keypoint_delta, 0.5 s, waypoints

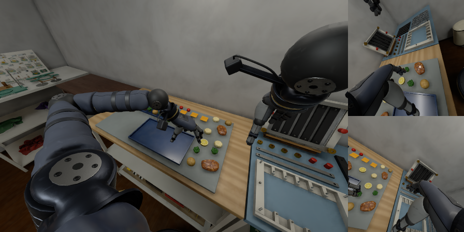R 227 233 233, 0 100 0, 65 0 76, 96, tips 15 -12 123, 21 106 124, 4 106 125, -13 107 122, -28 104 102. L 51 408 334, 1 100 -1, -100 1 -1, 96, tips 15 12 123, 23 -106 124, 6 -106 125, -10 -40 66, -21 -39 60. Base. Camera 560, 0 63 77, 100 0 0

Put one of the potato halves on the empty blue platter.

R500500500 L499507498498499500498501498t500500500i500500500m500500500r500500501l500500500 B500500500
